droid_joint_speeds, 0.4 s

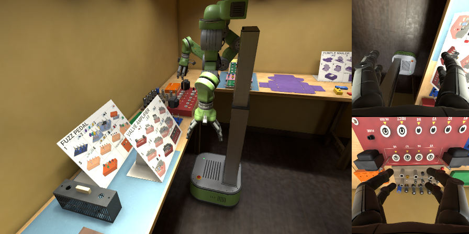R joints -19 -55 79 104 105 160 37, 350 -125 243, 20 0 -98, 0 100 0, 69, tips 18 -43 147, 18 42 146, -18 42 146, -18 -42 146. L joints 96 -30 91 51 120 148 -149, 47 571 205, 0 0 -100, 99 12 0, 126, tips 18 74 147, 18 -74 147, -18 -74 147, -18 74 147. Torso joints 838. Base. Camera -54 1259 722, 28 -81 -51, -95 -30 -4

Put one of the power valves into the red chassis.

[0.04, 0.04, 0.00, -0.04, 0.02, -0.01, -0.02, 0.45, 0.000, 0.000, 0.000, 0.000, 0.000, 0.000, 0.000, 0.000, 0.000, 0.000, 0.000, 0.000, -0.03, -0.03, 0.02, 0.03, -0.02, 0.01, 0.02, 0.00, 0.000, 0.000, 0.000, 0.000, 0.000, 0.000, 0.000, 0.000, 0.000, 0.000, 0.000, 0.000, 0.000, 0.001, 0.000, 0.001]
